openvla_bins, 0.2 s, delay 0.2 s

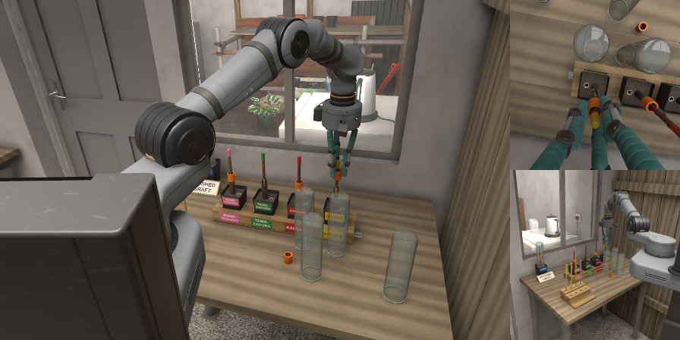R 233 1 1020, 5 88 48, -84 30 -46, 21. Base. Camera 723, -5 -87 -48

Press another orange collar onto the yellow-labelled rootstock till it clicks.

129 135 132 128 128 128 1 128 128 128
